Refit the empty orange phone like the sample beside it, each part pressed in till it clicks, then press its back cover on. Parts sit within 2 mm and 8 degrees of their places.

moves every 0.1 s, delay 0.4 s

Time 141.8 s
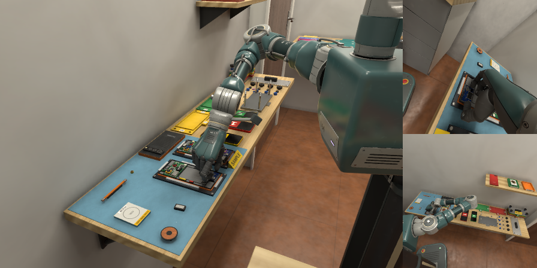C529 R506631419500600500448500415021t517521607i517571608m506544574r490540566l479539560e550553510

R502500500t501504500i501495500
Rt500504500i500495500
R501500500t500504500i500495500
R501501500t500504500i501495500
R501501501t500504500i501495500
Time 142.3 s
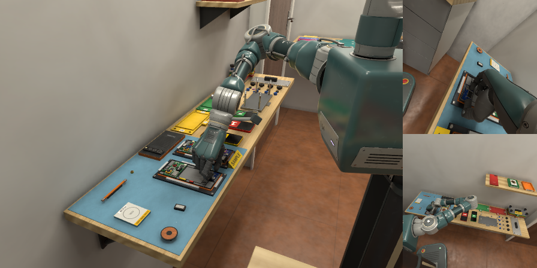C529 R506631420500600500448500415013t517526606i518564608m506544574r490540566l479539560e550553510

Rt500504500i501495500
R501500500t500504500i500495500
R501500500t500504500
R502500501t500504500
Rt500504500
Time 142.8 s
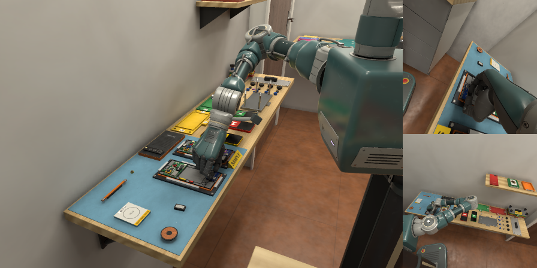C529 R506631421500600500448500415003t517532607i519556608m506544574r490540566l479539560e551553510

R501501499t500504500
R498502497t500505500
R496504497t500502498i500497498
R500505499t501506496i501493497m500500498r500501498l500500498
R504507501t502517488i503486490m500500497r500500497e502500500
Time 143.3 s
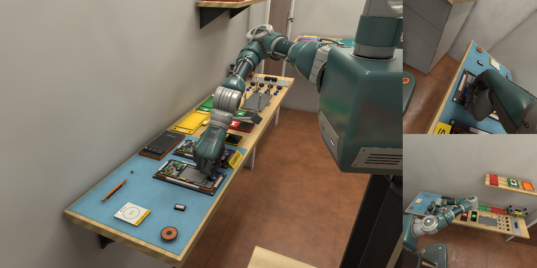C529 R507631421500600500448500415000t517538607i519552608m506543574r490540566l479539560e552553511

R503514501t504525481i505479483m500500497r500500497l501500497
R501521501t504526481i505479483m500500497r500500497
R501521501m500500497r500500497l501501498
Rt504525483m500500497r500500497l500500498
Rm500500497r500500497l500500498
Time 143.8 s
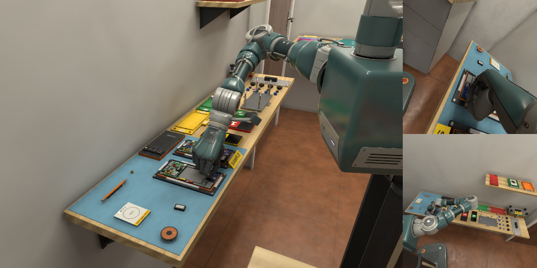C529 R506632421500600499448499415000t518539606i520550606m506543573r490540564l478539558e551553510

R502521501m500500497l500500498
Rm500500497r500501497l500501498
hold
R502518501t502520488i503484489m500500498l500500499
R501507500t501507497i501494497m500500501r500500501
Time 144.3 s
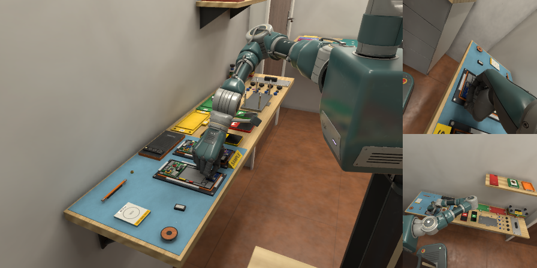C529 R506632421499600499448498415000t518539604i520549605m506544568r490540560l479540554e551553510

R499495499501501499500t500499500i500501500l500499501
R489489499501506500500t500498500r500499501
R476485500500512501500t500494501i499509501m500500503r500500502l501499502
R462485503500519500500t499494502i498510502m500500502r500498503l501499503
R450484505500524500500t499496501i498509502m500500502r499501504l501499503e482494492
R443485505500527501500m500500505r500501504l500500502e476494488
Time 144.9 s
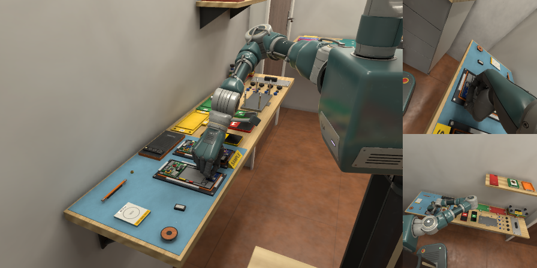C529 R506632421501600500447500415000t518538605i520549605m506544566r490541558l478540553e551553510

R442487505500528501500m500500505r500501503l500500502e473495485
R443492505500528501500m500500505r500500502l500500502
R443495506501528501500r500500502
R444499506501528501500i500501500l500500502
R445502505500527501500e468504474
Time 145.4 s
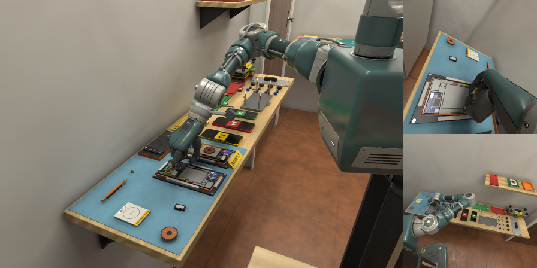C529 R485625424501600500422500438005t518532606i518561607m507543570r490540563l479539557e543551506

R455504504500522500500
R468503503500516500500
R484501501501509501500
hold
hold
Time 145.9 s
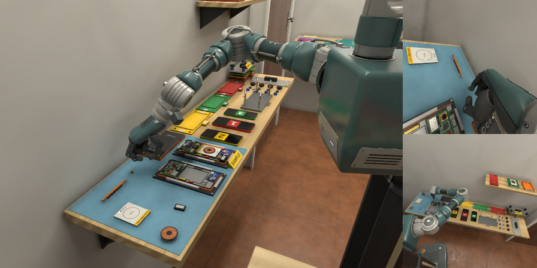C529 R455623427501600499401500483005t517532606i518562607m507543574r490541566l479539559e527551495

R501500499500500500500
hold
hold
R501512499
R501524499500499501500
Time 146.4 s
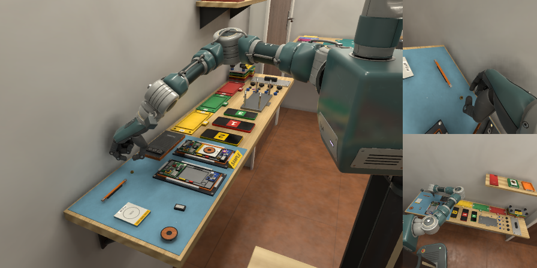C529 R446624428500600500400500498006t517532606i518562607m507543574r490541566l479539560e522552490

R500528500
R500524500e497511496
R501516499
R501509499
R501504500
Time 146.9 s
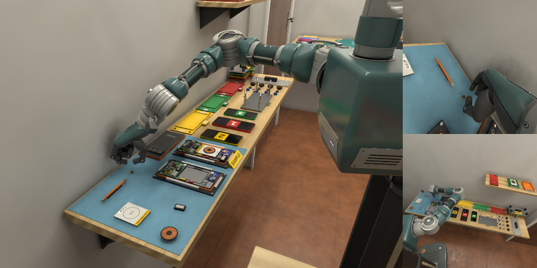C529 R446627428500600500400500498006t517532606i518562607m507543574r490541566l479539560e521555490

Rt500500501i500500501
hold
hold
Rt500504501i500496501
R501502501
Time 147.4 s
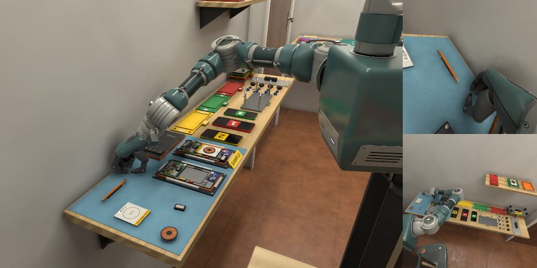C529 R445636428499600500400499497005t517532606i518562607m507543574r490541566l479539560e520558489

Rt500504500i500495500
Ri500495500
Ri501495500
Rt500498499i500499499
R503501500t500501498i500498498m500500497r500500498l501501498
R503500499r500500497
R502496499t500503499i500497500m500500497l501500497
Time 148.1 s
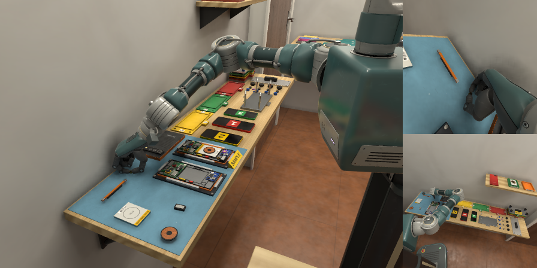C529 R445636429499600500400499497000t518536607i518557608m507543574r490541566l479539560e520558489

R504492497m500500497r500500497l500500497
R514490494500505500500t501503499i501497499m500500497r500500497
R528491491500512500500t501504499i501496498m500500497l500500498
R546491485501519500500m500500497r500500497l500501498e500500500
R560490481501524499500m500500497l500501498e497502497
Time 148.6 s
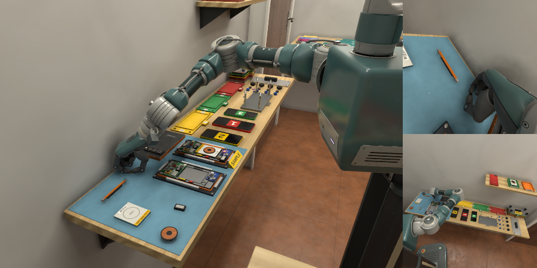C529 R445636429500600500400500497000t517535605i519556607m507544572r490541564l479539558e521558489

R566490479500527499500e492505491
R567493479500528499500m500501498r499501499l500501498e486509483
R567498479501527499500e481514475
R565501479501526499500e478516468
R554503482501522499500r500501499e477505467
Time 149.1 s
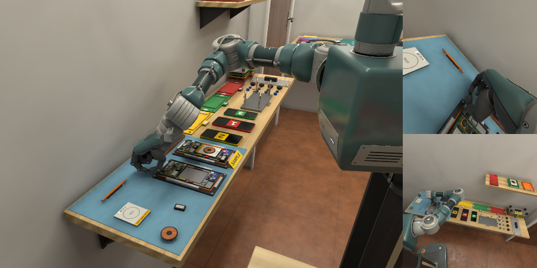C529 R459631424500600500401500517000t518535606i519556608m507544567r491540559l479540554e521558490

R540504487501516499500e480495470
R521502493501509499500e488493481
R508501497
hold
R501500499500500500500
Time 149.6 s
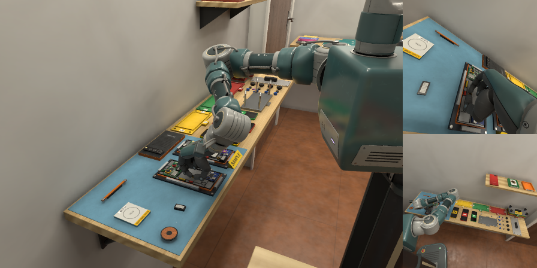C529 R492629414500600499420500560000t518535606i519556608m507545565r490541558l478541552e512563477

hold
hold
R500503498e499497500
R499507498e498496497
R499507498e498496498
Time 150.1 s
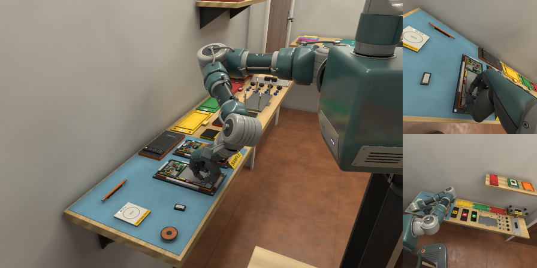C529 R500630412501600500428500569000t518535606i519556608m507545565r490542557l478541552e509561473

R500506499e498495497
Re499496500
hold
hold
Rt500502499i500498499
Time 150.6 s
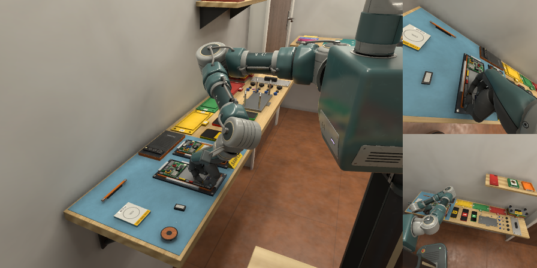C529 R500632411501600500427501569000t518535606i519556608m507545565r490542557l478541552e508560471

R501501499t500501500i500500501
R501500499t500499500i500501500
R501499499t500498500i500502500
R501496499t500498500i500502500
R501492499i500502500
R501493499t500501500i499503500m500499504r500500502l501498502
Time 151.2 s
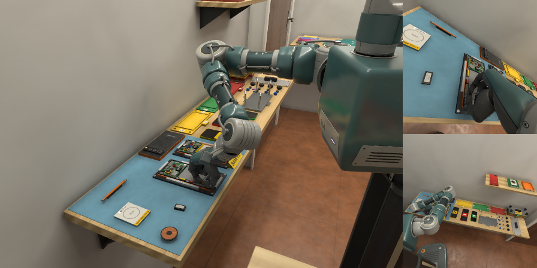C529 R499632412500600500427500569000t518535606i519556607m507545565r490542557l478541552e508559471

Rt500501500m500499507r500497504l500498506
R501499499m500499507r500498506
Rm500500502
Rt500503500i500498500m499500503r500501505l501500503
R502500499t500505500i501495500
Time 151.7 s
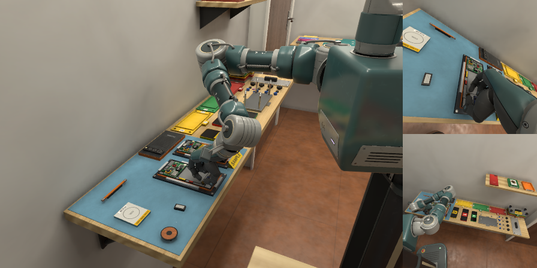C529 R499630412501600500428500569003t518533606i519558607m507545565r490542557l478541552e508558471

R504500499t500504500r500500502
R505501499i501495500
R505501499i500495500
R504501499t500501500i500495500
R504501498t500503500
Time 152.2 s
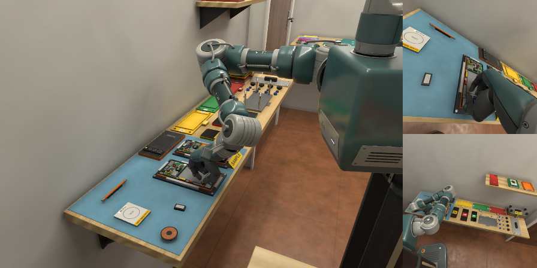C529 R500630412501600500428500569000t518536606i518559608m506543573r490540566l479539559e508558471

R503502499t499504500
R502504499t500502500i500499500
R501504499t500502498i501496498m500500499r500500499l500500499
R501506499m500500497r500500497l500500498
R502513499l500500497e500506497
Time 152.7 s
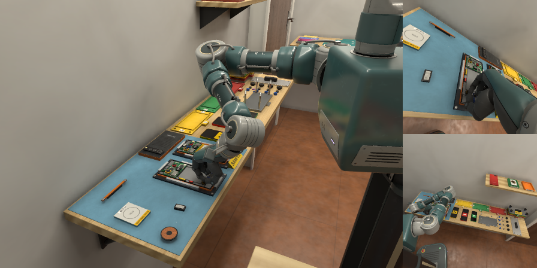C529 R502630411501600500427500569000t518539607i519552608m506543574r490540566l479539560e508559471

R503520498m500500497r500500497e499509495
R504520497r500501498l500501498
Rt500502501m500501498r500501498
Rl500501499
hold
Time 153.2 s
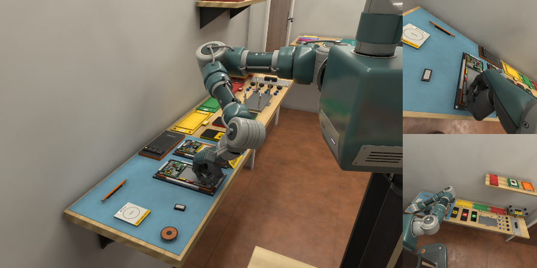C529 R501632412499600500428499569000t517540605i520551606m506543571r490540564l479539558e508560471

R503515498i500498503
R502504498t500497502i499503504m500500501r500500501l501500501
R500492496501499497500t500490503i498513504m500500502r500500502l500500502
R493485488501494498500t499486502i497518503r500498503
R484481477500488499500t499487501i497516501m500500502r500499503l500500502
R473481463500482500500m500500502e490479482
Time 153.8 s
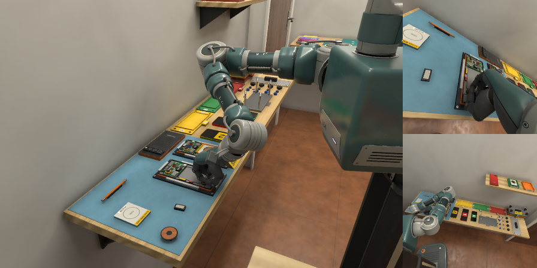C529 R502632412498600500428498569000t518540604i520551604m506544569r490541561l478540555e507560470

R465482454500477500500m500500504e490478476
R467487457500479500500r500501501l500499501e492484478
R476493468500484500500e495492486
R488498483500491501500r500500501e498498493
Rl501500501e499499499
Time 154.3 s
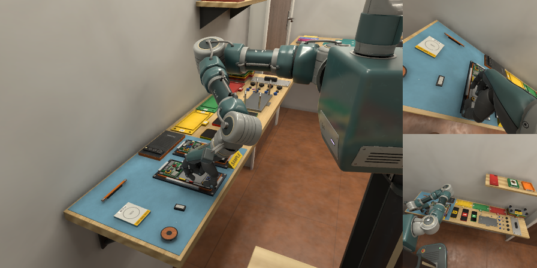C529 R495626403500600500418500557017t517525607i517570608m506544571r490540565l478540558e505554466

hold
R501499499499500500500
hold
hold
R500513499
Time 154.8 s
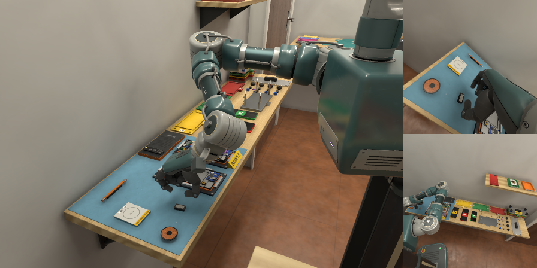C529 R484622390500600501407500536019t517523607i517571608m506544575r490540566l478539559e502550459

R500526499
R500531499
R500526499e499514495
R501518499
R501510499
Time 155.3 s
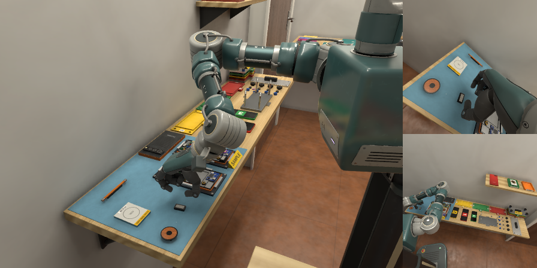C529 R484624389500600500407500536019t517523607i517571608m506544575r490540566l479539560e502551459

R500504499
hold
hold
R501499499i500500501
R501496499t501500500
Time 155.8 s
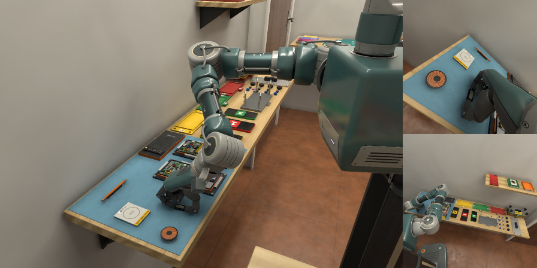C529 R484635389500600500407500536019t517523607i517571607m506544575r490540566l479539560e502557457

R501496500
hold
hold
hold
Rt500503500i500497500
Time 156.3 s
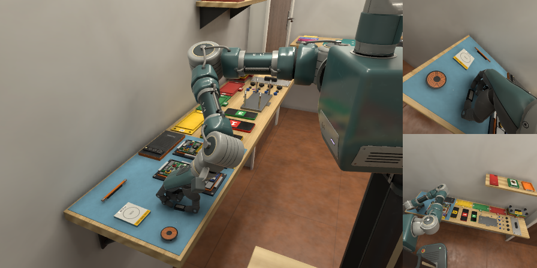C529 R484635389500600500407500536019t517523607i517571608m506544575r490540566l479539560e502557457

Rt500505500i501495500
Ri501495500
Ri501495500
Rt500499500i500499500
Rt500500499i500497498m500500499r500500499l500500499
Rt500502499i500496498m500500497r500500497l500500498
R501499499l500500497
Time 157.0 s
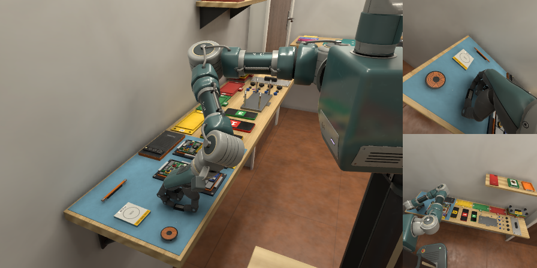C529 R484634390500600500407500536013t517527607i518567608m506544575r490540566l479539560e502557458

R501498499t500505498i501495498m500500497r500500497
R500496499i501494498m500500497r500500497l500500498
R501493499500498501500t500506498i501493498m500500497r500500497l501501498
R504493502501493501500t500506497m500500497r500500497l501501498
R508495506501486500500
R511497511500478500500i501492497m500500497r500500497l500500498e511487529
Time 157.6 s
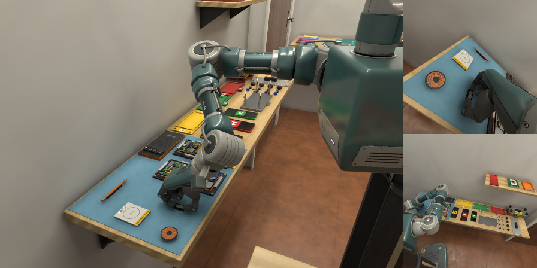C529 R484634389500600500407500536013t517527607i517565608m506544572r490540564l479539557e502557458

R514496514500471500500e516482537
R516495516500468500500m500500497r500501498l500500498e521481541
R516495515500467500500e525483543
R516496515500467500500m500501498r499501499l500501498e528483541
R516496515501467500500
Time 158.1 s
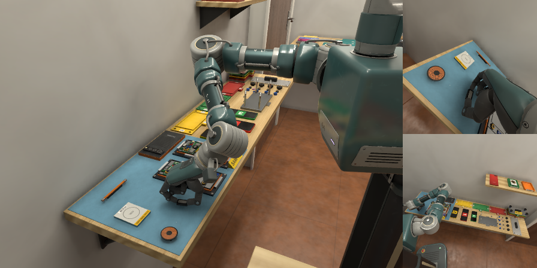C529 R486631392500600500402500518013t517527607i517566609m506544567r491540559l479540554e504553464

R516496515501468500500e532489537
R516497515500468499500m500500499r500501499e537500540
R516498516500467499500e538503537
R515499515500468500500e533499529
R513500512500473500500t500506498r500502499l500501500e523495517
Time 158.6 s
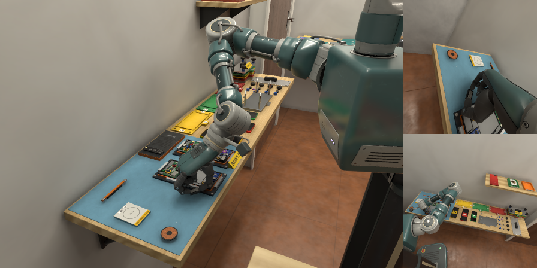C529 R495629400499600500408500460013t517527607i517566609m506545564r490541557l479541551e517543484

R509500507500480500500e513493508
R505500503500489500500e506495503
hold
hold
hold
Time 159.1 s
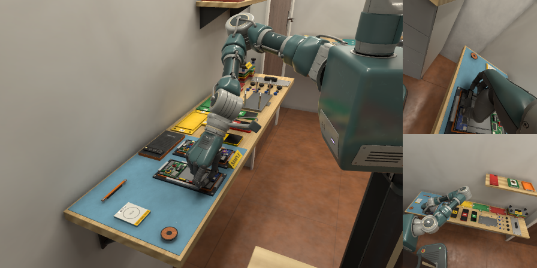C529 R502628408499600500443499418013t517527607i517566609m506545563r490542556l478542551e533543500

R501505499
R501508499e500510501
R501509499e501513502
R501507499e502514502
R501505499
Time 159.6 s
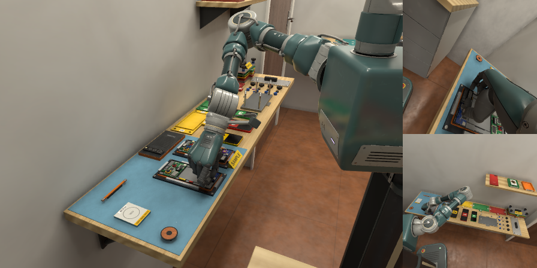C529 R503628409499600499451499413013t517527607i517565609m506545563r490543556l478542551e535541501

hold
hold
Rt500505498i501494497
R501503500t500502499i500498499
R501502500t500499500i500501500
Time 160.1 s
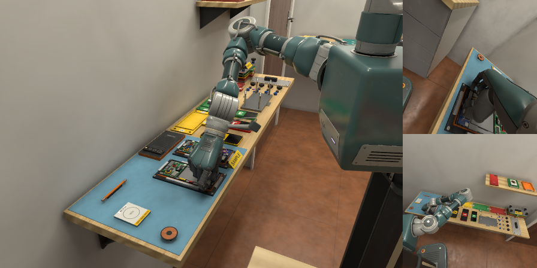C529 R503631409499600499451499413013t517527607i517565608m506545563r490543556l478542551e535546501

R501501500t500498500i500501500
R501498500t500497500i500502500
R501495500t500496501i500502500e504500502
Ri500503500m500500501r500499501l500500501e504501503
Rt500500501m500499505r500498504l501498503
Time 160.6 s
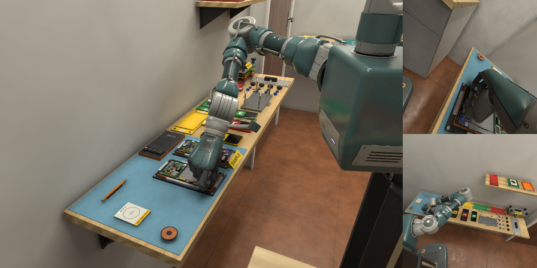C529 R503631409499600499451499413013t517527606i517566608m506545563r490543556l478542551e535546501

Rt500501500i500501500m500500506l501497504
Rm500500506r500498506l500499503
Rt500503499i500497499m500499507r500499507l500499506
Rt500505500i500494500m500499506
R501499500
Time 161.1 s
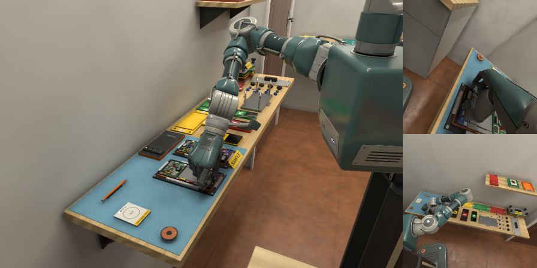C529 R503630409499600499451499413018t517524607i517570608m506544566r490542558l478541553e536546502

R501500500501500500500i501495500
R501500501i501494500
Rt501502500i501494500
R500500501t500503500i500495500
Rt500504500i500494500
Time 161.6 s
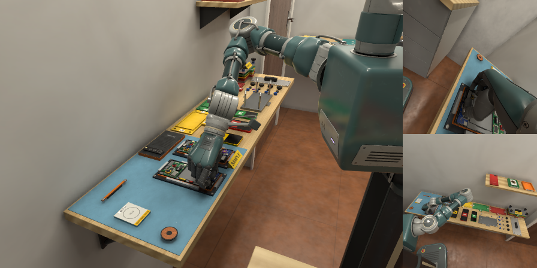C529 R503630410499600500451499413010t517529607i517564608m506543574r490540566l478539559e536546502

R501500501t500504500i501494500
Rt500504499i501494499e503504501
R501500500t500503499
R501500500t500503499e504505503
R500500501t500503500e505507503
